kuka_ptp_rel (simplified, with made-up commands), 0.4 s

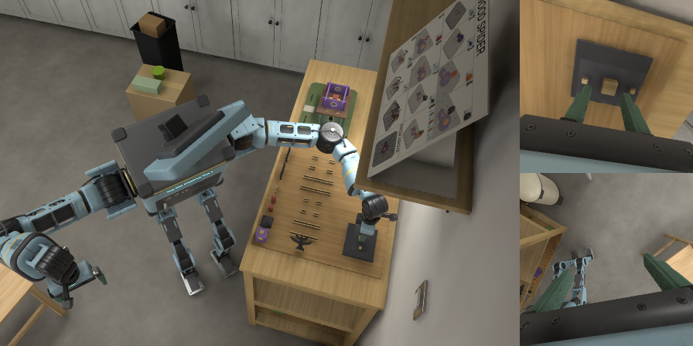R joints 170 77 -113 111 -66 115 -144, 356 -431 386, 1 1 -100, 0 -100 -1, 110. L joints 102 66 -87 73 88 -82 52, 521 530 92, 0 0 -100, 70 -71 0, 46. Torso joints 438. Base. Camera 989 -181 1634, -49 27 -83, 49 87 -1

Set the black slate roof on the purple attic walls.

L: PTP_REL {A1 -0.89, A2 -0.71, A3 -0.04, A4 -0.92, A5 -0.11, A6 0.94, A7 -0.20}
